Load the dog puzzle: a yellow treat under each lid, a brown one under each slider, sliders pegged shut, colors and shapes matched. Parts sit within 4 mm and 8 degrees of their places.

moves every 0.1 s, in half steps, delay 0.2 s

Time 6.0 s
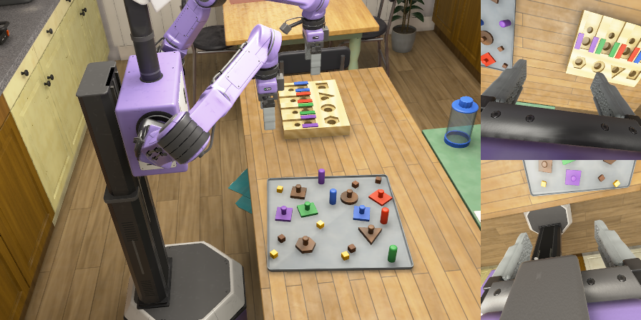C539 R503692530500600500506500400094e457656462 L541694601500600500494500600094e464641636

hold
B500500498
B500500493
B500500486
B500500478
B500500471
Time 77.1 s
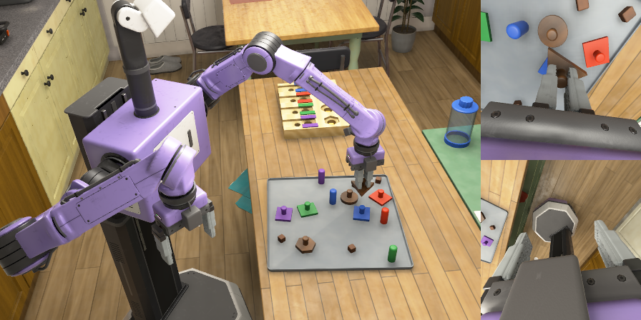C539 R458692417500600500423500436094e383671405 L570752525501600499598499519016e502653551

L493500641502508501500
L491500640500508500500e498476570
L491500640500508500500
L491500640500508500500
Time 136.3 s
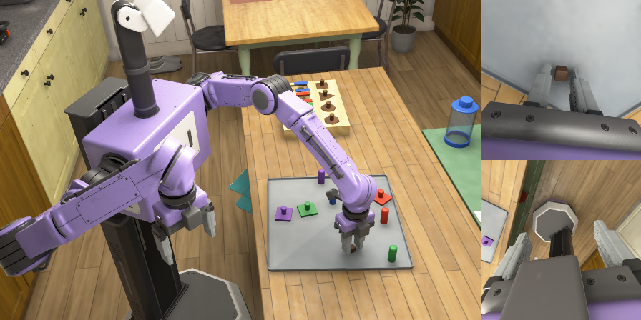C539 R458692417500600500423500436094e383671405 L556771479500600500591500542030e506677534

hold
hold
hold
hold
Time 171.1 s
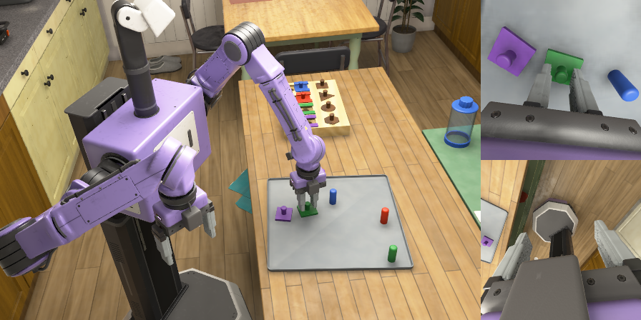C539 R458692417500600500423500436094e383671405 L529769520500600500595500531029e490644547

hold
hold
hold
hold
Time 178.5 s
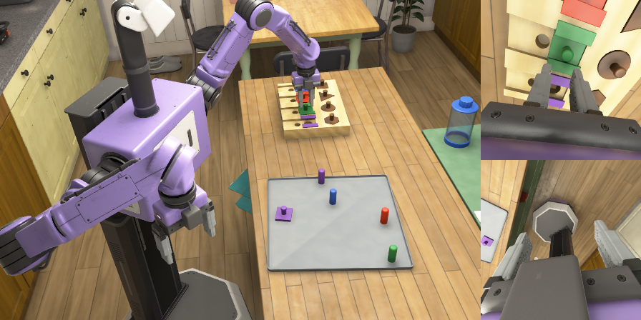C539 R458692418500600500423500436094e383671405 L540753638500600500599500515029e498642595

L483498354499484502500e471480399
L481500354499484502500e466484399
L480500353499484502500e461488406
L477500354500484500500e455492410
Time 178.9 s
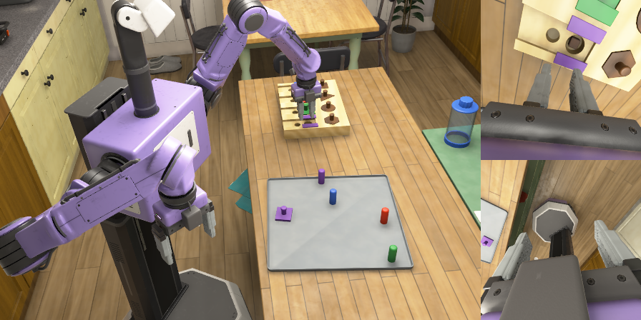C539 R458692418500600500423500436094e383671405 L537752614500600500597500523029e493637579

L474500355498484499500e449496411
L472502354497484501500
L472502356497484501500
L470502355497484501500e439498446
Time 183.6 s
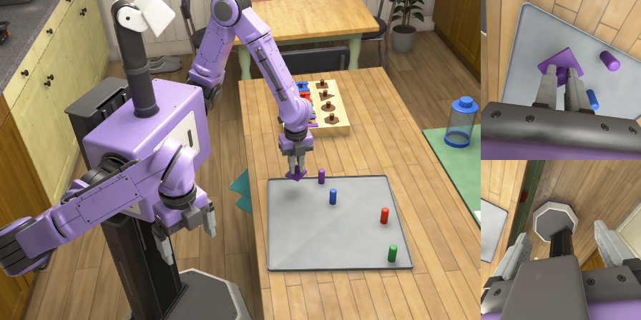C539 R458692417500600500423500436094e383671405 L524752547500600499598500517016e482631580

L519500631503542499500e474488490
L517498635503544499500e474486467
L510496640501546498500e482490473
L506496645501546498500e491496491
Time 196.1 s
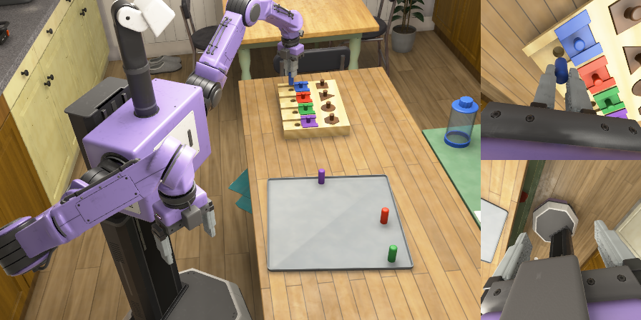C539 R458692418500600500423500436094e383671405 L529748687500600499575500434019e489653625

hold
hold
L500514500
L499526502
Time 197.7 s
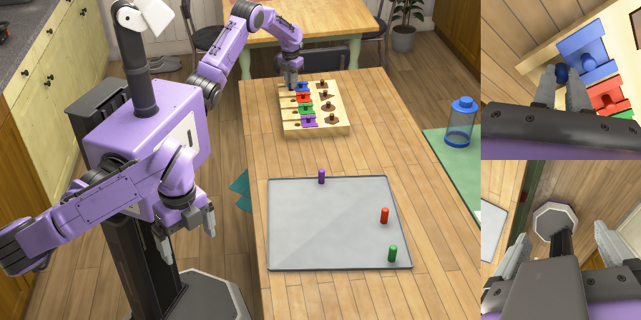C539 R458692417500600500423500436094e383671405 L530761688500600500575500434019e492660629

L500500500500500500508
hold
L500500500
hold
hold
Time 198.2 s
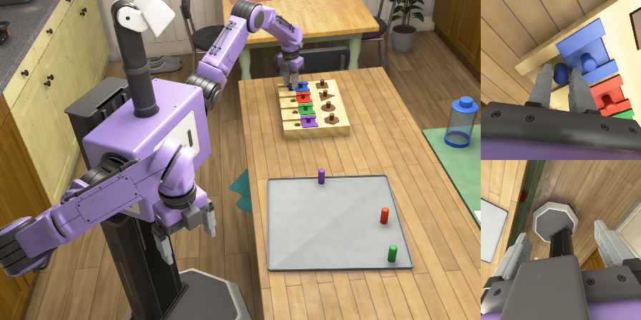C539 R458692417500600500423500436094e383671405 L530762688500600500575500434027e492660629

L500476500
L501454494
L512444461
L522452422500500500506
L532468387
L536480369
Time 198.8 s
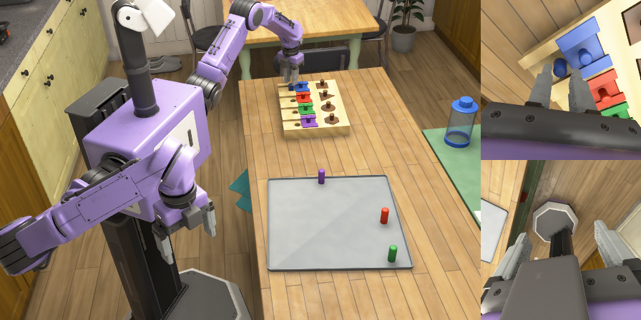C539 R458692418500600500423500436094e383671405 L530756687500600500576500434027e491656627

L537492363
L537496363
L538500361e516468421
L538500361e516472421
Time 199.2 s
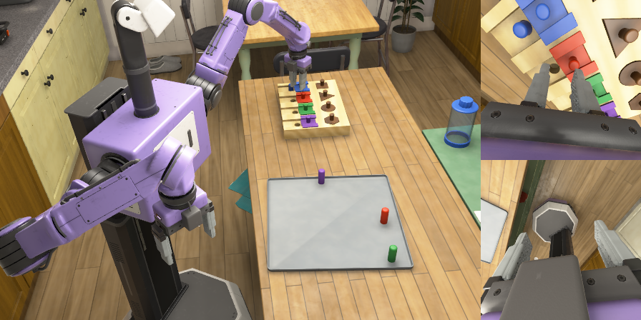C539 R458692417500600500423500436094e383671405 L536752667500600501576500434033e492647615

L538500361e514478420
L538500361e512482424
L538500361e509486425
L538500361e509490425
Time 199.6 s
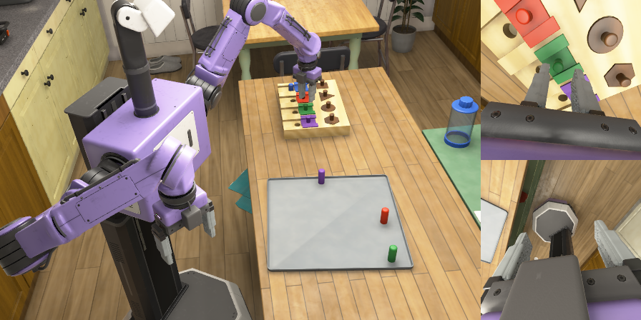C539 R458692418500600500423500436094e383671405 L542751644500600501576500434033e494641601

L538500361e509494427
L537500363e509498427
L539500363e507502426
L539500363e507506426
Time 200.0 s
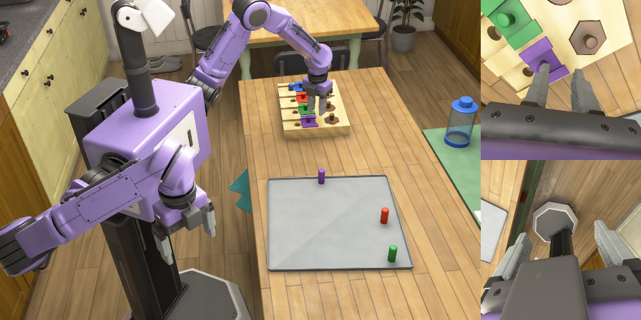C539 R458692418500600500423500436094e383671405 L549751620500600501576501434033e496639588

L540500362
L540500362
L538500361
L540500362
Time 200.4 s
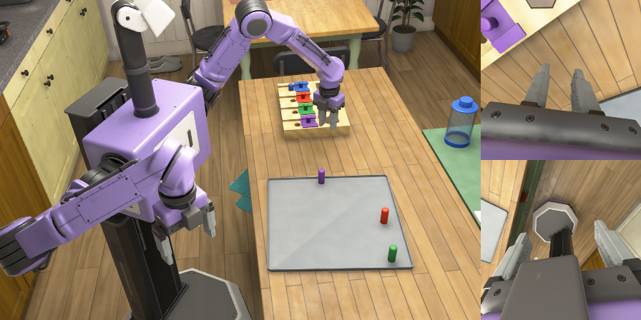C539 R458692417500600500423500436094e383671405 L555751597500600501576500435033e497640575

L540500362e506524432
L539500363e506528432
L537500363e508532433
L538500361e509536440
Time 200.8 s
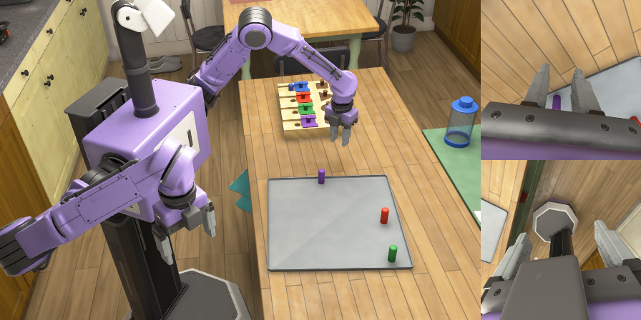C539 R458692417500600500423500436094e383671405 L562752574500600501576501434033e498643564

L538500361e510540443
L539500363e513544446
L539500363e516550448
L539500363
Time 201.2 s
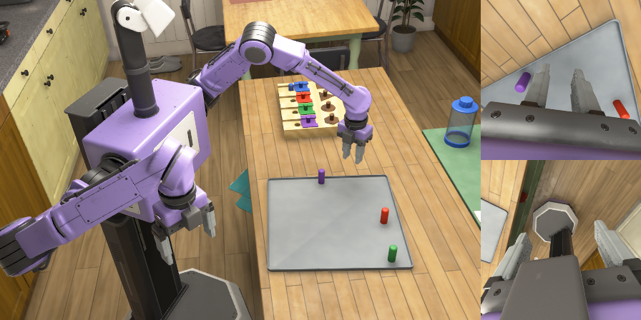C539 R458692417500600500423500436094e383671405 L568751550500600501576501434033e499649553

L540502362
L537502363
L535502372
L532502387
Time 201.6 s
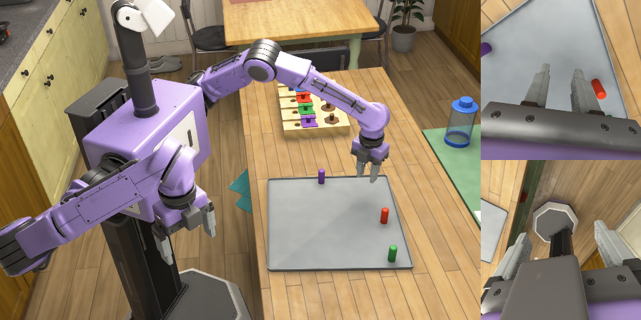C539 R458692417500600500423500436094e383671405 L575751527500600501575501434033e503658544

L526504413
L519506438
L510504465
hold
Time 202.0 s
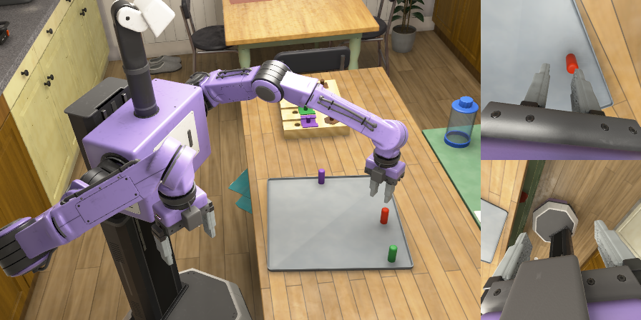C539 R458692417500600500423500436094e383671405 L580752507500600501575501434033e508671539

hold
hold
hold
L502500501
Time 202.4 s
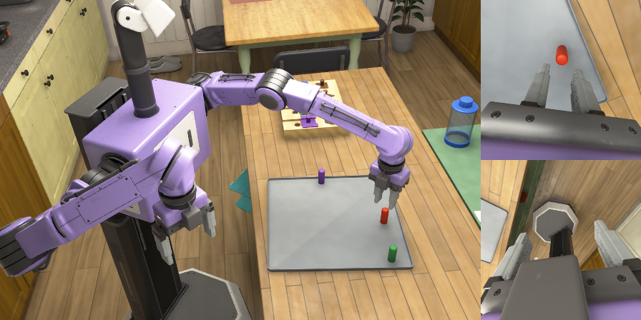C539 R458692417500600500423500436094e383671405 L582752503500600500575500434033e509676539

hold
L505514504
L508536511
L509552513
L508552511
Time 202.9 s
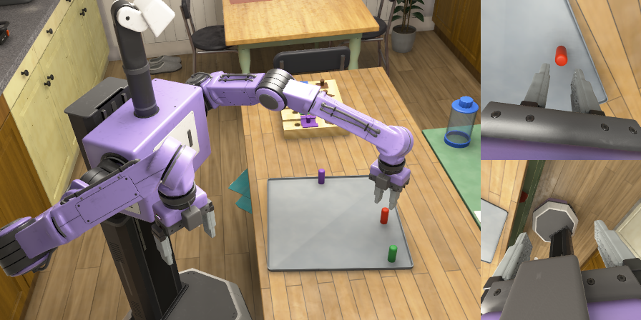C539 R458692417500600500423500436094e383671405 L582753503500600500575500434033e509676539

L505542504
L502526501
L498516499
L500506500
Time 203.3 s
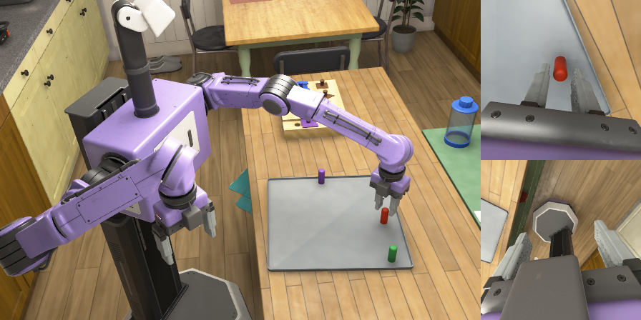C539 R458692417500600500423500436094e383671405 L583762505500600500576500434033e511680539

hold
hold
L500500500500498500467
hold
hold
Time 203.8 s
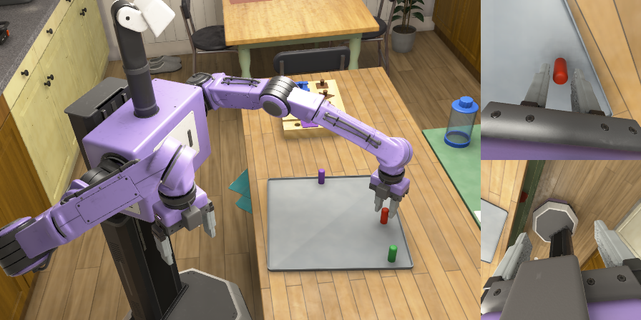C539 R458692417500600500423500436094e383671405 L583763505500600500575500434033e512682539

hold
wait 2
L498474504
L497448507
L492418527e476430504
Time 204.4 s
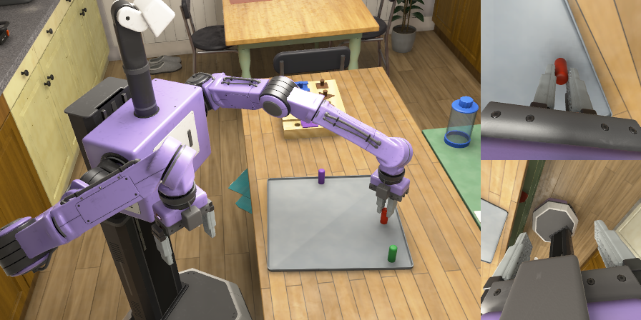C539 R458692417500600500423500436094e383671405 L583763505500600500576500435019e512682539

L481406553e466408510
L472412586e455390520
L463430611e454392531
L457456628e455400538
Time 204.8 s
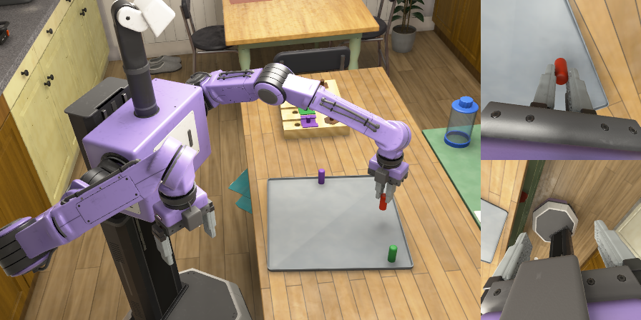C539 R458692417500600500423500436094e383671405 L582750510501600500576500435019e508672540

L455474636e459414545
L453488639e464428547
L452494641e468438549
L452498641e473446551
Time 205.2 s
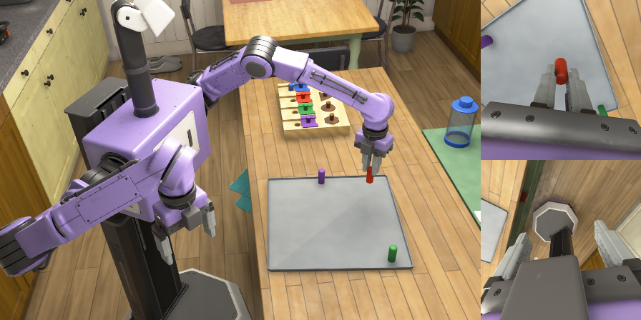C539 R458692417500600500423500436094e383671405 L575743530501600500576499435019e501654546

L454500642e477452553
L452502641e479458557
L452502641e481464558
L453500639e482468560
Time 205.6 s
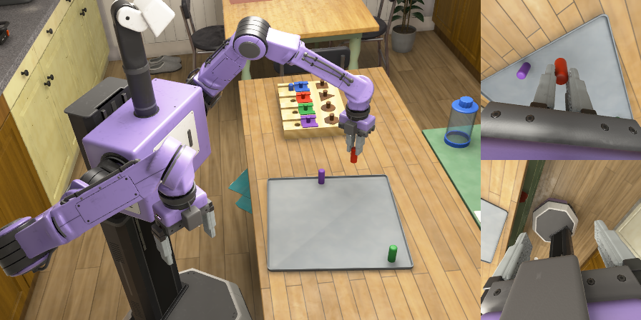C539 R458692417500600500423500436094e383671405 L567742554500600500576500435019e496645554

L453500639e484472561
L453500639e487476565
L453500639e487480565
L453500639e488484567
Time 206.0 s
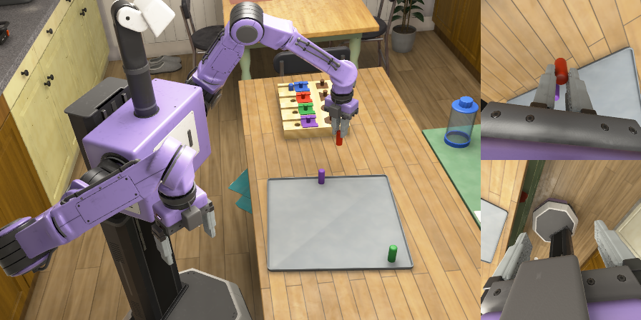C539 R458692417500600500423500436094e383671405 L559742578500600500576500435019e492639565

L455500640e490488568
L455500640e490490568
L455500640e491494569
L453500639e491498569
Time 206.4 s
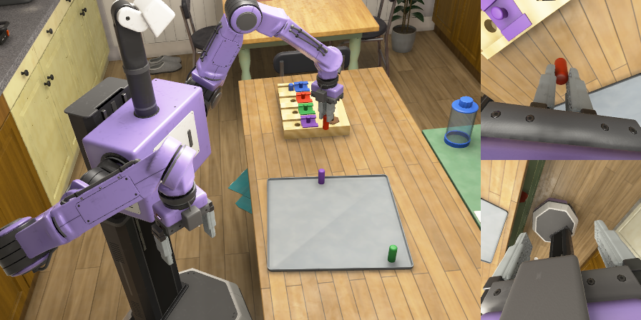C539 R458692417500600500423500436094e383671405 L552742601500600500576500435019e490635576

L453500639e490502571
L455500640e490506573
L455500640e491510573
L455500640e491514573
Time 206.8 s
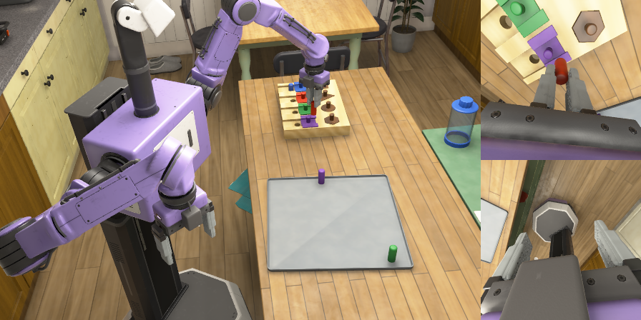C539 R458692417500600500423500436094e383671405 L544742624500600499576500435019e488635589

L455504640e491520573
L457508637e493526574
L458516629e496530573
L465526610e501532567
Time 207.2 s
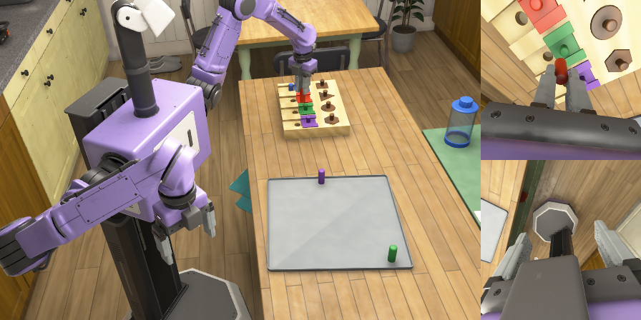C539 R458692417500600500423500436094e383671405 L536743648500600499576500435019e487637602

L472536586e505532558
L483538554e508528539
L493534528e508520524
L498520508e506512510
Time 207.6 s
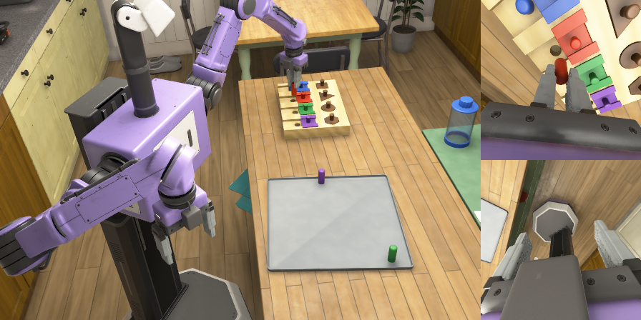C539 R458692418500600500423500436094e383671405 L530747665500600499576500435019e486642613

Le505504504
L500502500
hold
hold
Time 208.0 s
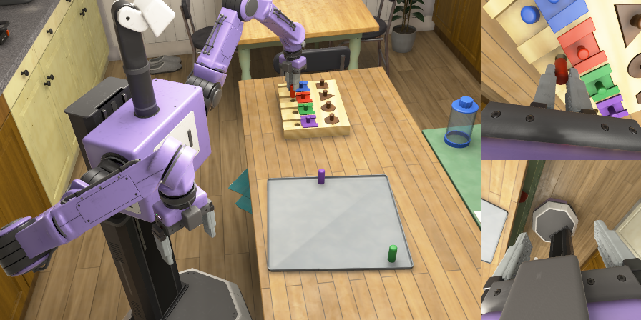C539 R458692417500600500423500436094e383671405 L530751667500600500576500435019e487645616

hold
L501512498
L501524498500502500500
L501530498
L500530500
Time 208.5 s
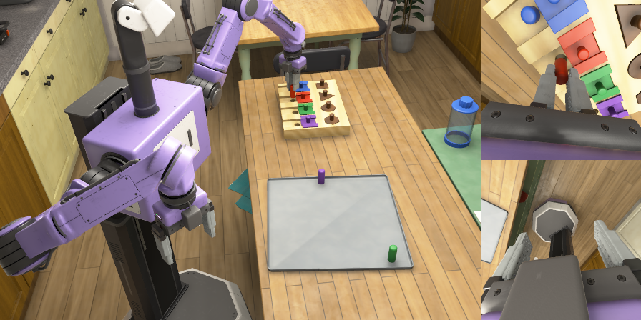C539 R458692418500600500423500436094e383671405 L530751668500600500576500435019e487645617

L500530500
L500534500
L500532500
L500526500
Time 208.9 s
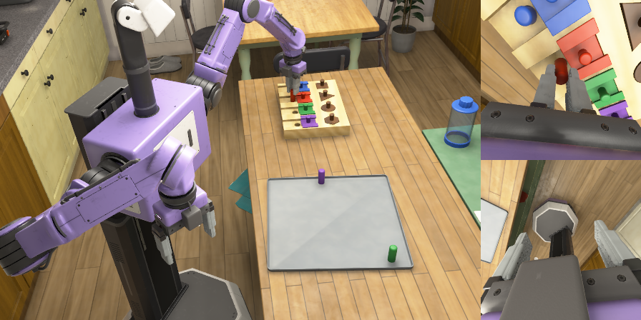C539 R458692418500600500423500436094e383671405 L530757667500600500575500434019e489647619

L500518500
hold
hold
hold
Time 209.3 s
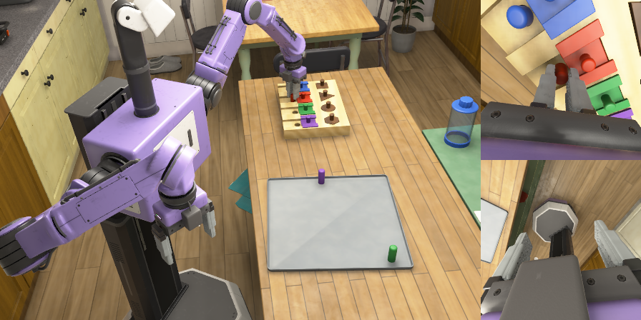C539 R458692418500600500423500436094e383671405 L530761667500600500575500434019e490649620

hold
L500500500500500500510
L500500500500500500508
L500500500
hold
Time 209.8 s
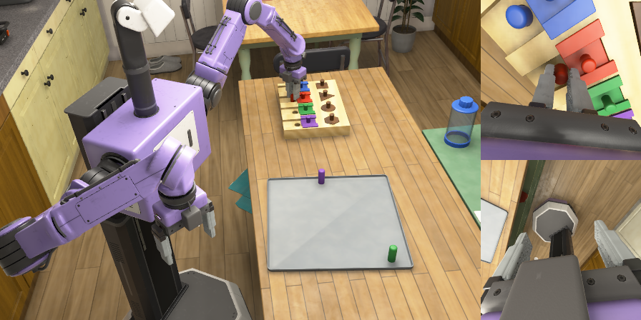C539 R458692417500600500423500436094e383671405 L530762667500600500575500434029e490649621

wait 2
L500476500
L500452496
L508438469
L516442434e492458443
